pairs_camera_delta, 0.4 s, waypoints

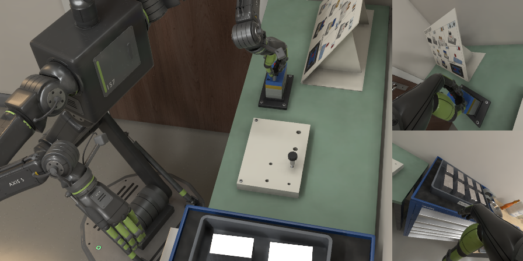R -171 219 1306, 10 66 75, 82 37 -43, 96, tips 15 -12 123, 21 106 124, 4 106 125, -13 107 122, -28 104 102. L 234 -181 1703, 9 66 75, -69 58 -43, 16, tips 17 -31 124, 24 -61 125, 6 -64 125, -10 -40 59, -21 -40 53. Base. Camera 1302, -10 -66 -74

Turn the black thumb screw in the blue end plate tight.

R: position x=-1 y=-1 z=+0 rotation rx=-0.1 ry=+0.0 rz=+0.0 thumb thumb_x=+0 thumb_y=+0 thumb_z=+0 | L: position x=-1 y=-1 z=+1 rotation rx=+4.4 ry=+33.1 rz=+36.6 grip=-15 thumb thumb_x=-1 thumb_y=-24 thumb_z=-10 index index_x=-3 index_y=+12 index_z=-4 middle middle_x=-1 middle_y=+13 middle_z=-6 ring ring_x=+0 ring_y=-1 ring_z=-2 little little_x=+0 little_y=-2 little_z=-2 | base forward=+0 left=+0 turn_left=+0.0
